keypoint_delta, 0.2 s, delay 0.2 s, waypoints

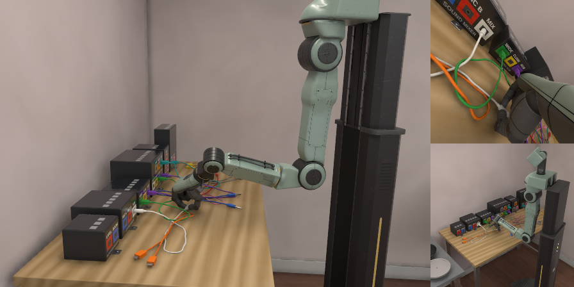R -95 521 1301, 11 94 33, -89 -5 44, 0, tips 22 42 129, 24 68 131, 8 52 81, -13 49 72. Base. Camera 525, 0 20 98, 100 -1 0

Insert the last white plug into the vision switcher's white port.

R499488500505500497498500502t501504498i501496498m500500496r500501497 B500500500
